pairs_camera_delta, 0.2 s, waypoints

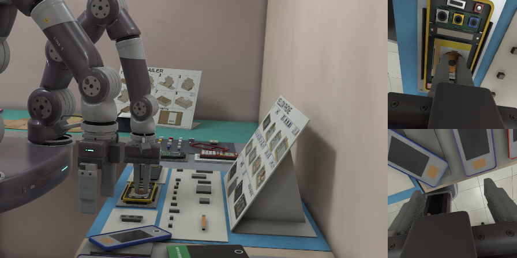R -186 136 1008, -5 98 19, -18 18 -97, 94. L -143 160 1413, -5 98 19, 100 5 -1, 13. Base. Camera 455, 5 -98 -19

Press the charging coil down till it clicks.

R: position x=+1 y=+0 z=+0 | L: position x=+1 y=-1 z=-1 rotation rx=+0.0 ry=+0.1 rz=+0.1 | base forward=+0 left=+0 turn_left=+0.0
